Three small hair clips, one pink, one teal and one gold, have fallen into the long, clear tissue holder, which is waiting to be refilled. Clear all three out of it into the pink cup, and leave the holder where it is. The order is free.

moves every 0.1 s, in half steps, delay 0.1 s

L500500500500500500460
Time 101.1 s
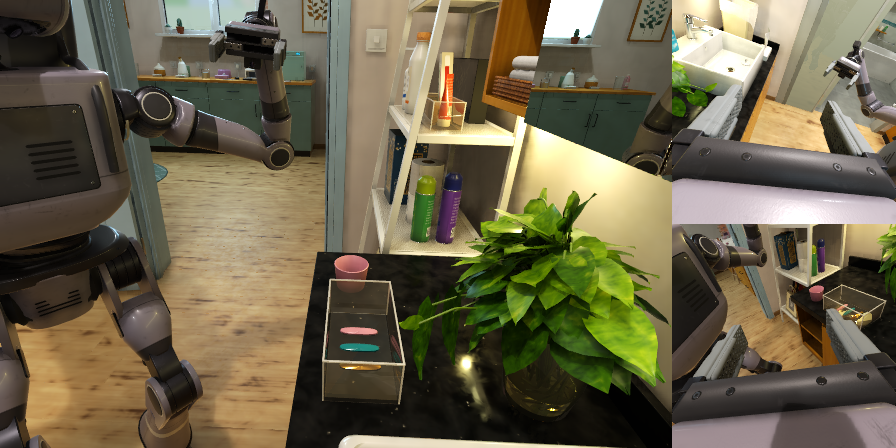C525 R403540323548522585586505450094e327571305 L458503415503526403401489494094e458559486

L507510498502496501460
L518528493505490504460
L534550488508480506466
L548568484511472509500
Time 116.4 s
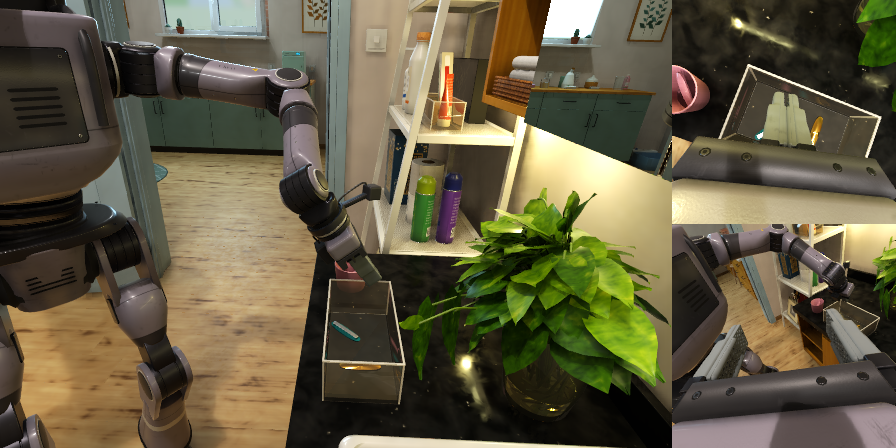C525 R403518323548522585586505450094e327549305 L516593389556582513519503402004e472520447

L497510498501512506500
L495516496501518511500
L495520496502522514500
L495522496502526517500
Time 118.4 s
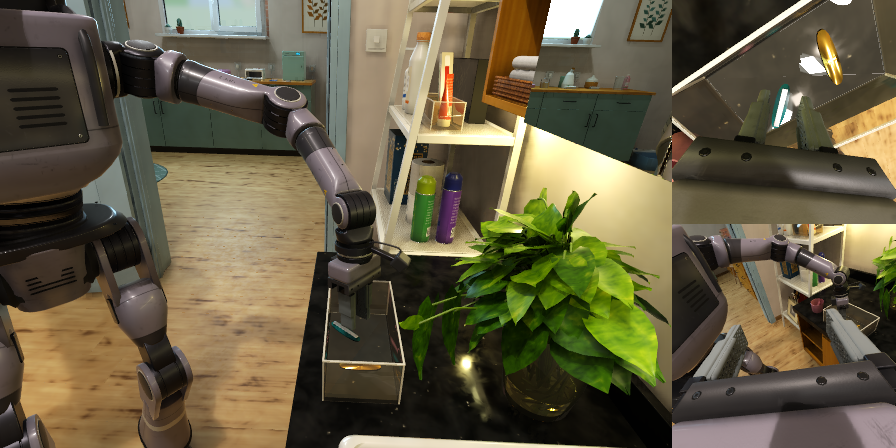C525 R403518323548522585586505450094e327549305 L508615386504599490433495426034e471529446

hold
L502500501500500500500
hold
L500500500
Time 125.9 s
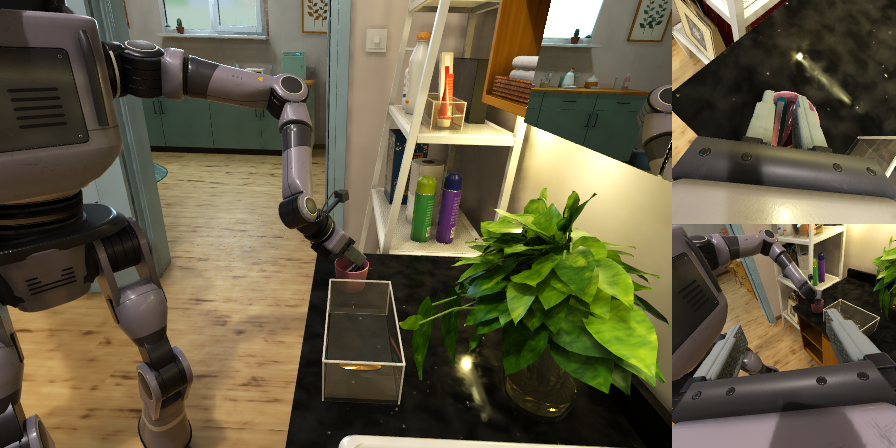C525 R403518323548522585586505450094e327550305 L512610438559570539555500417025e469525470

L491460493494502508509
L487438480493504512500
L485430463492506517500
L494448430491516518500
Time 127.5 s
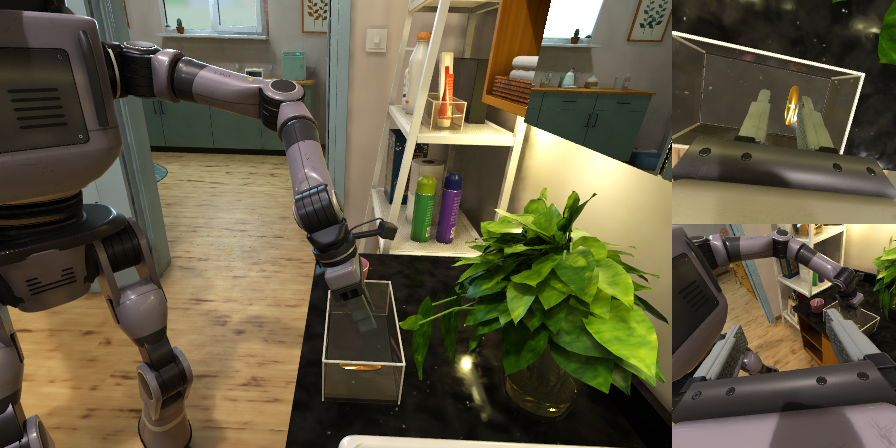C525 R403518323548522585586505450094e327550305 L513607371537593496498497400034e469528434

L501546483499502504500
L500526493
hold
hold
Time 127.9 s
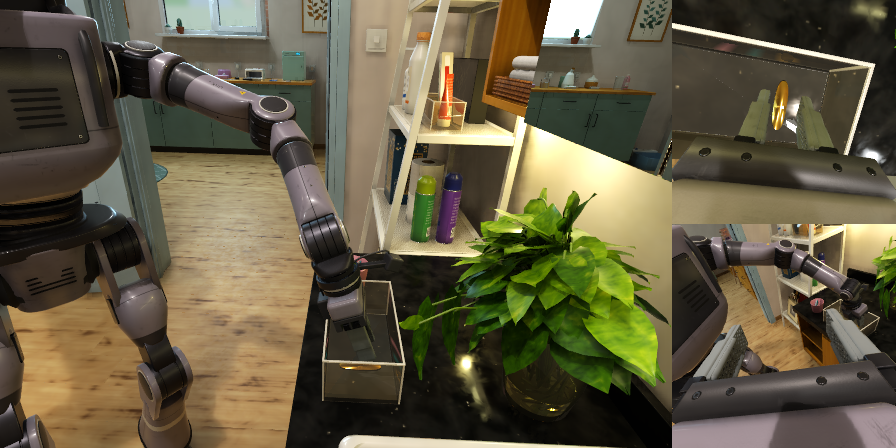C525 R403518323548522585586505450094e327550305 L513615367534594495497496400034e467532429

hold
L504512501500498500500
L510526500
L510534500
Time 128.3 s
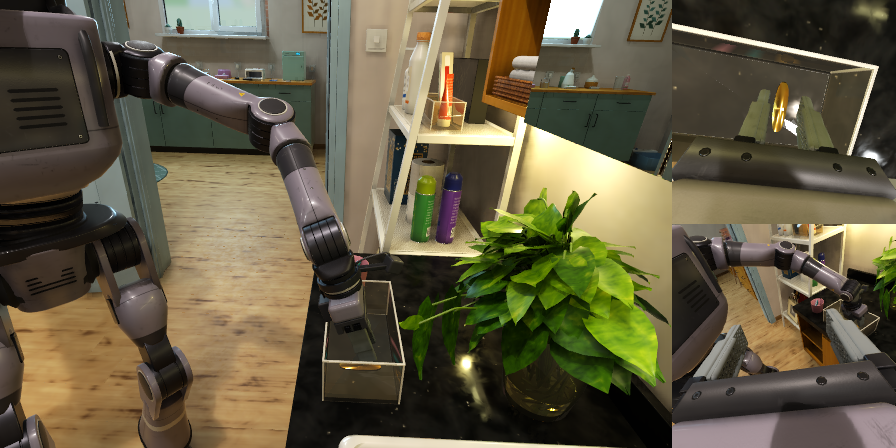C525 R403518323548522585586505450094e327550305 L514617367534594495497496400034e465534428

L510532500
L510526500
L507520500
L503510500500498500500
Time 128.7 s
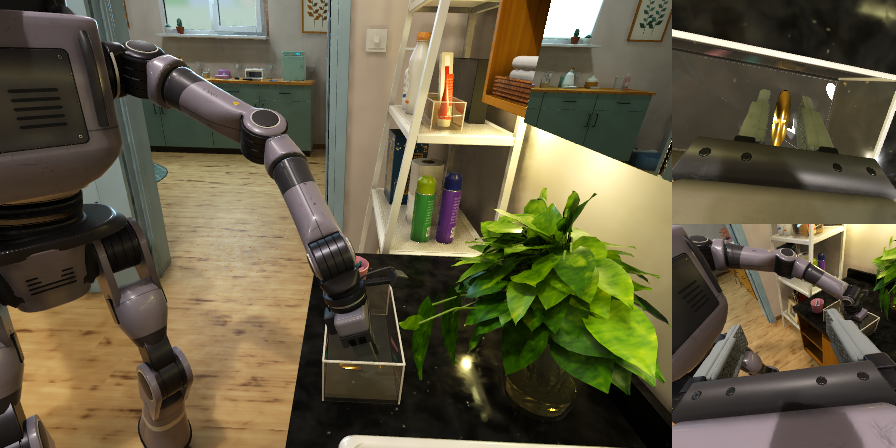C525 R403518323548522585586505450094e327550305 L516623367534594495497496400034e462538424

L502504501
hold
L500500500
L500500500500500500473
hold
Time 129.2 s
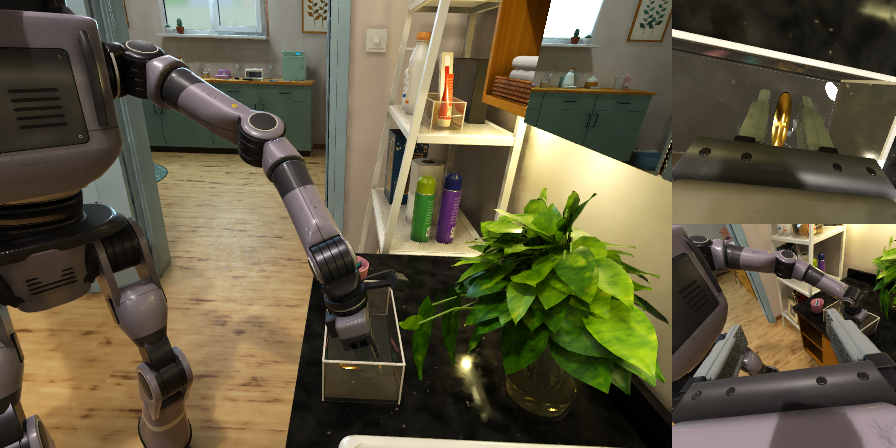C525 R403518323548522585586505450094e327550305 L516623367534594495498496400034e462539423

L500500500
hold
hold
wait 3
L500480500500500497500
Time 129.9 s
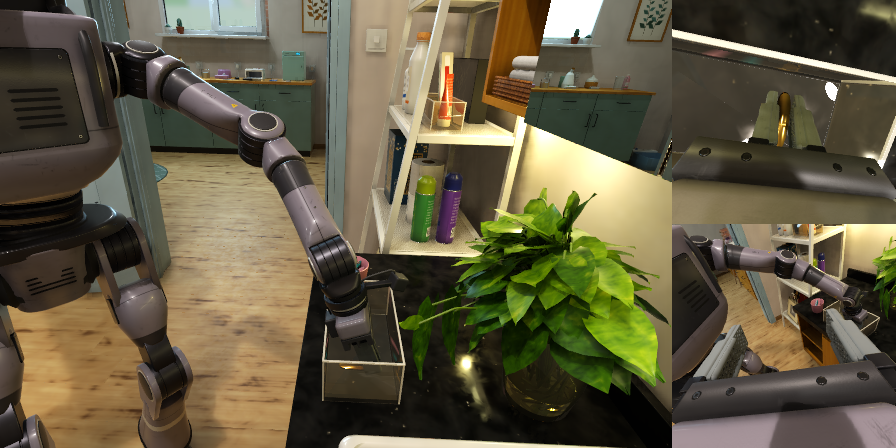C525 R403518323548522585586505450094e327550305 L516623367534594495498496400017e462539423

L501456498501500496500
L501428498500500493500
L499410502502500491500
L500398510501496488500
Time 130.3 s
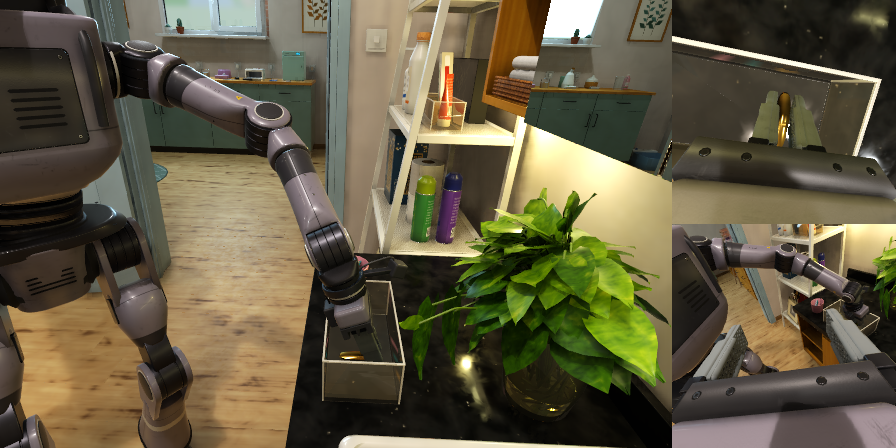C525 R403518323548522585586505450094e327550305 L516612367538592495498496400017e468530430

L499400522504490485500e522438540
L500426543506482482500
L501454561509476479500
L501480571509472479500
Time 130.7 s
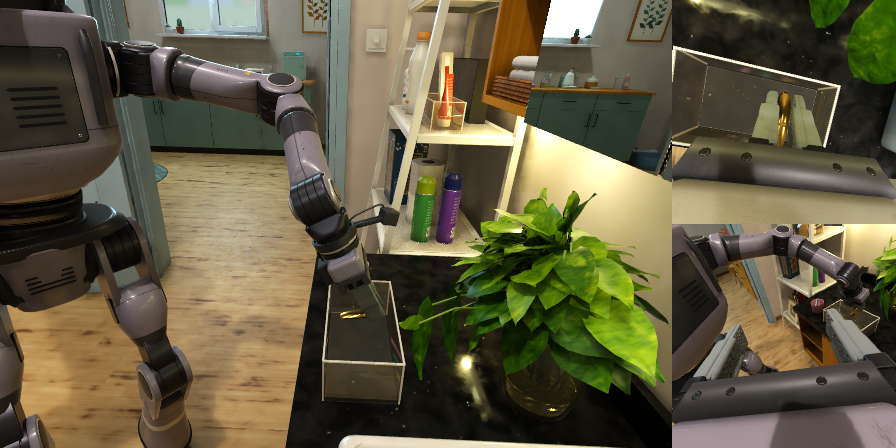C525 R403518323548522585586505450094e327549305 L515594374549587502507499400017e471520439

L501492574509470479500
L500498576509470479500
L498500574509470479500
L498500574509470479500
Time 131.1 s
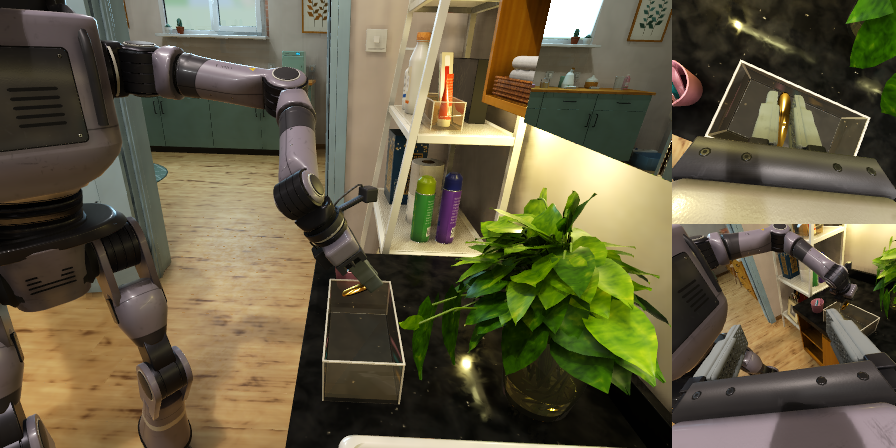C525 R403518323548522585586505450094e327549305 L515592390560578519528502404017e472520444

L498498572509470479500
L497498566507474481500
L498498559506478482500
L498500549505482486500e501500506
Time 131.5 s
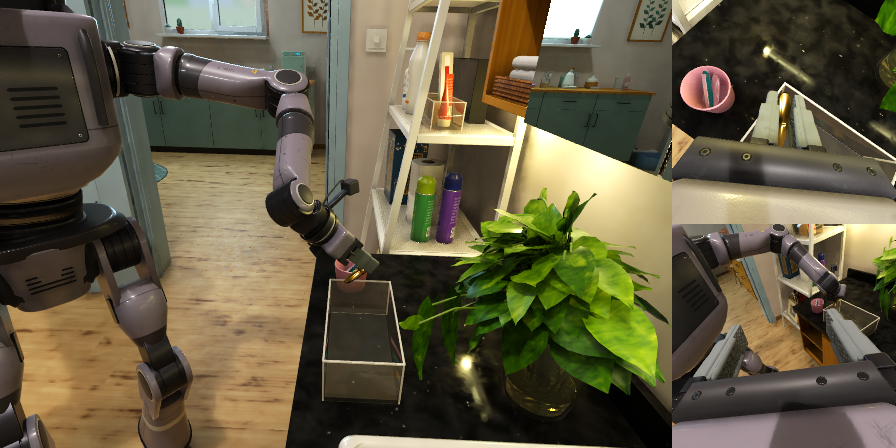C525 R403518323548522585586505450094e327549305 L515592404565567536547501412017e472521448

L499500537505484491500
L500498520
L500500507501496498500
hold
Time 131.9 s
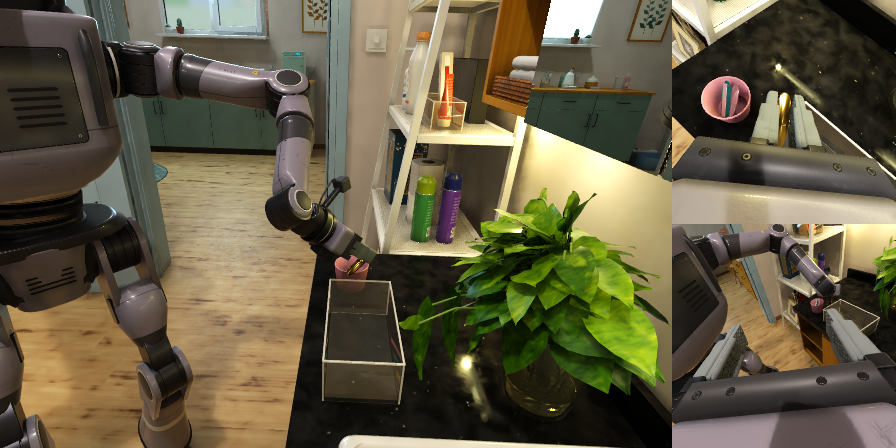C525 R403518323548522585586505450094e327549305 L515592411566562543555500417017e472521449

hold
L497502520502500497500
L496504545505502494500
L495508572506502489500
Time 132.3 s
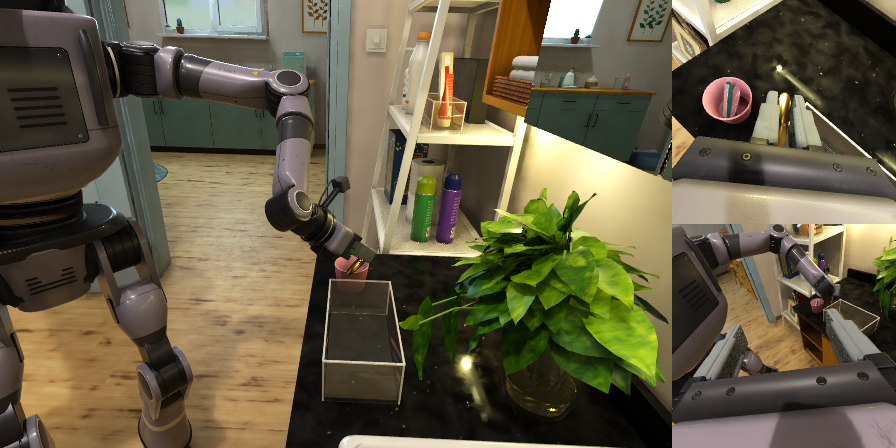C525 R403518323548522585586505450094e327549305 L514592414567560544555500417017e472521452

L494512586507500488500
L492530585509498489500
L492546569507500491500
L495556542505500494500
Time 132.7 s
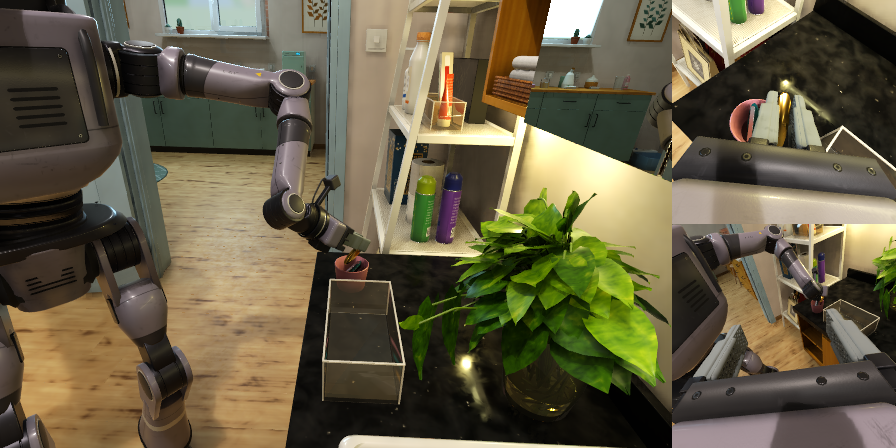C525 R403518323548522585586505450094e327549305 L513597431571552547555500417017e471524461

L498556519
L499546504
L500534500500500500510
L498518499499500502508
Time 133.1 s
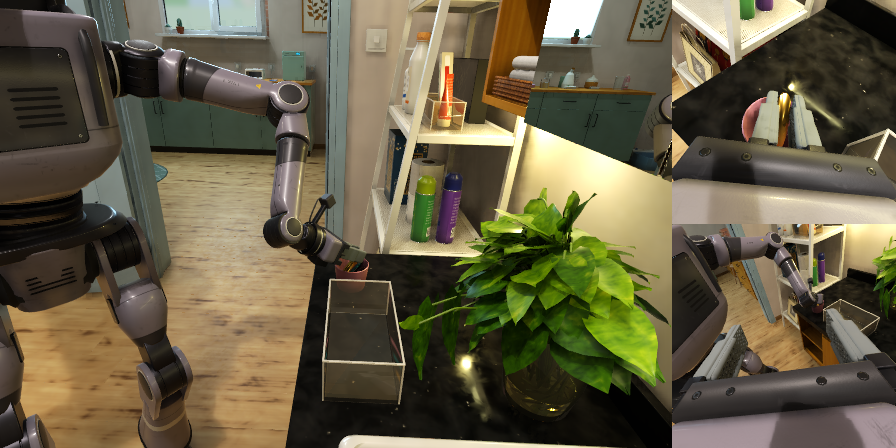C525 R403518323548522585586505450094e327549305 L513607435572549548555500417017e470529458

hold
hold
hold
hold
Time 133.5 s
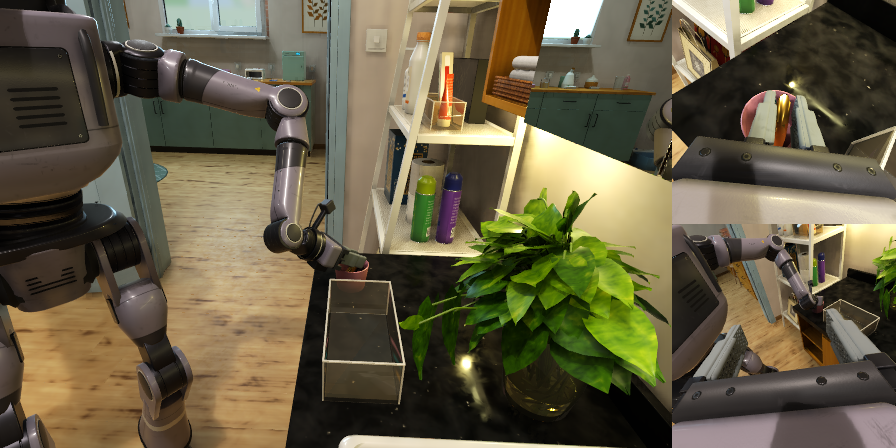C525 R403518323548522585586505450094e327549305 L513609435572550548555500417026e470530458

hold
hold
L497484498498500503500e504484505
L491466493495500506540
L483446487491500511540
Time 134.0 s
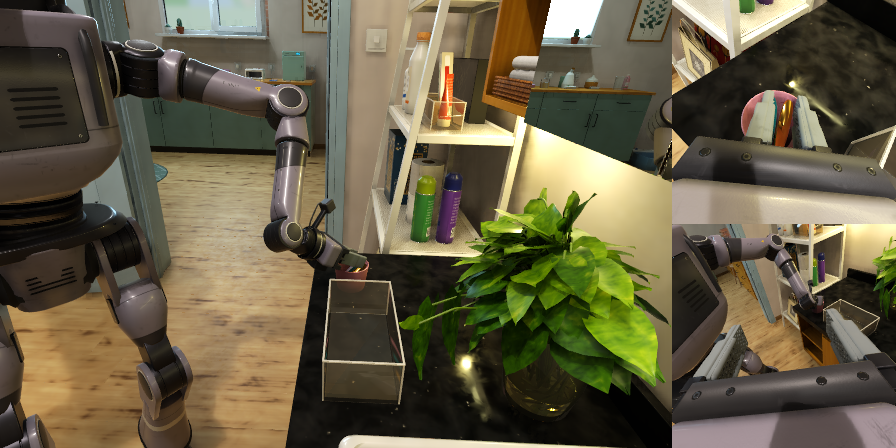C525 R403518323548522585586505450094e327549305 L512607434571552547555500417025e471526460

L472434481491500515540
L461432472489500517540
L453438469489500517516
L453448469492500514500
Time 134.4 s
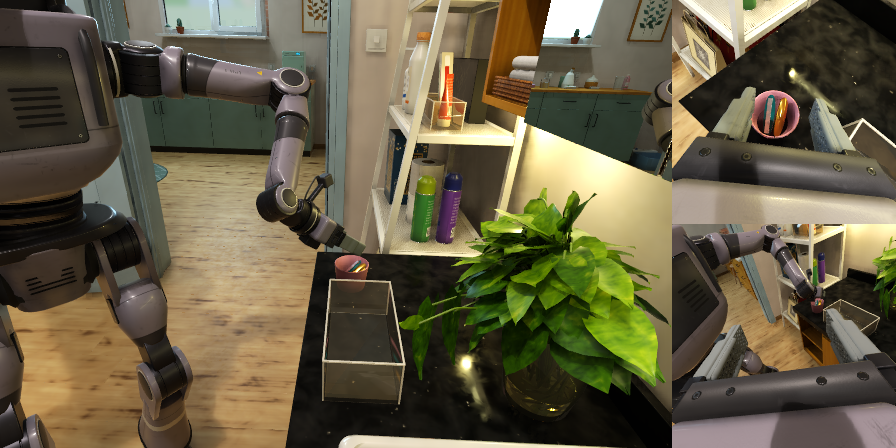C525 R403518323548522585586505450094e327549305 L505593429565563543555500416065e471519467

L456458471494500511500
L464468475494498508500
L473476482495498506500e502488494
L485486491e502490494
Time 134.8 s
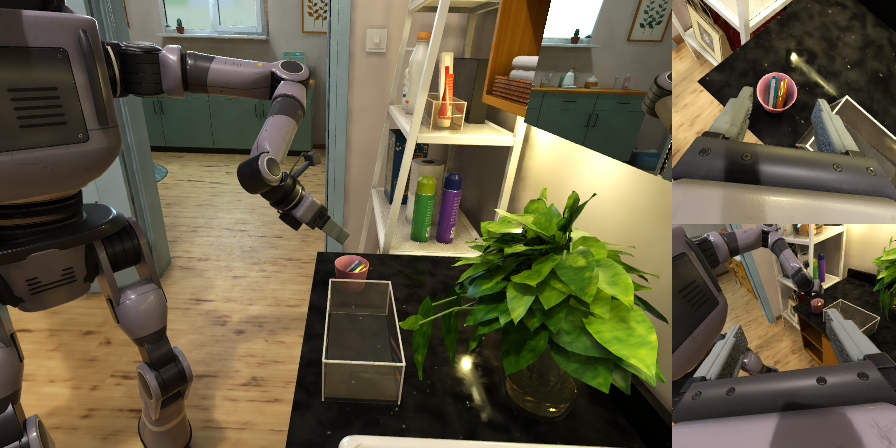C525 R403518323548522585586505450094e327549305 L496585424560570539555500417070e471516467

L495496496
hold
hold
hold
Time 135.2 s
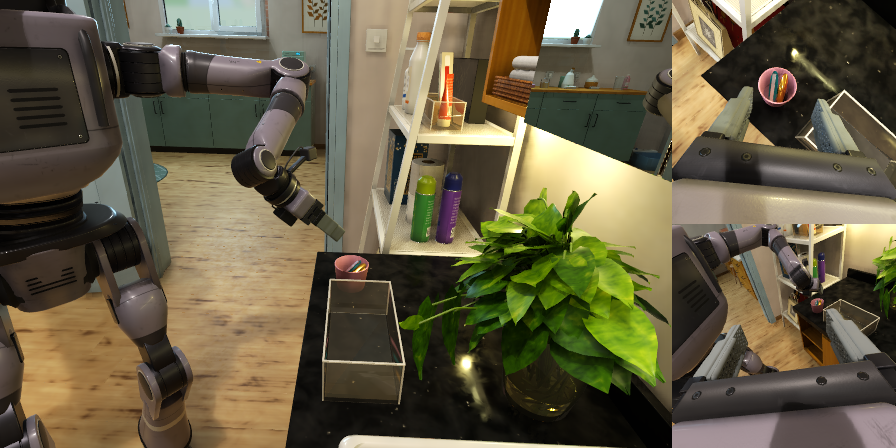C525 R403518323548522585586505450094e327550305 L495584423559571539555500417070e471516467

hold
hold
hold
hold
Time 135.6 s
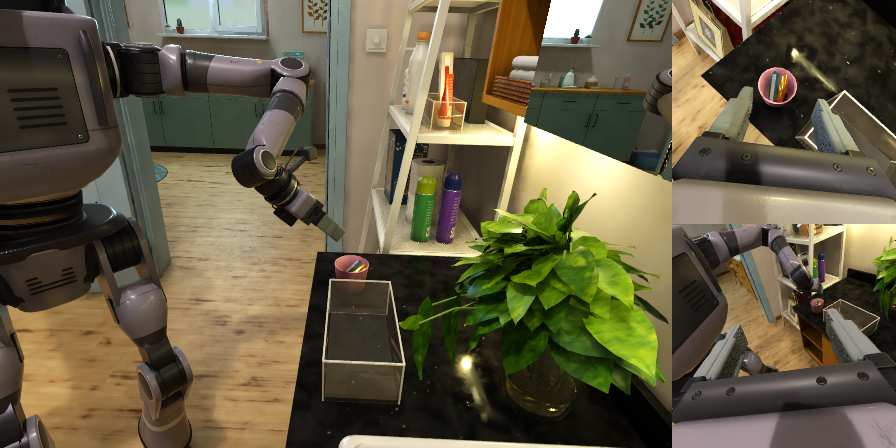C525 R403518323548522585586505450094e327550305 L495584423559571539555500417070e471516467

hold
hold
hold
hold
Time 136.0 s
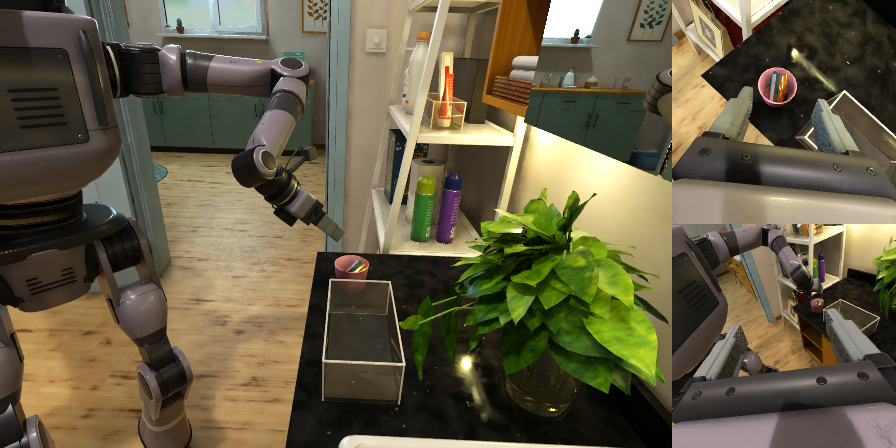C525 R403518323548522585586505450094e327550305 L495584423559571539555500417070e471516467

hold
hold
hold
hold
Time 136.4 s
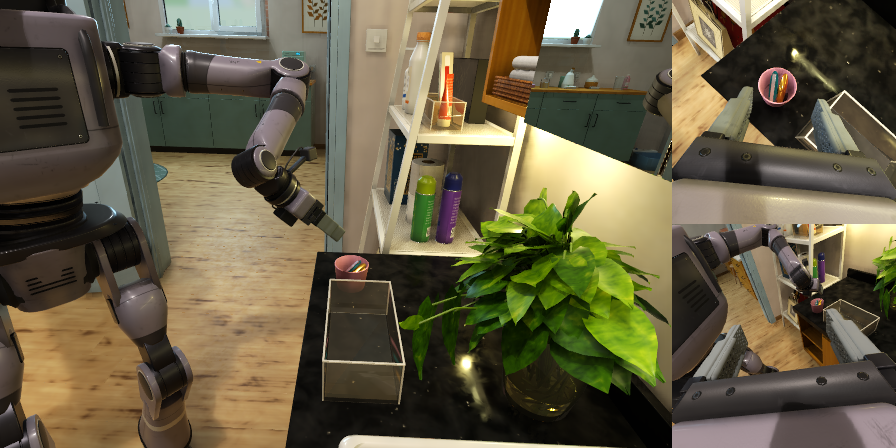C525 R403518323548522585586505450094e327550305 L495584423559571539555500417070e471516467

done
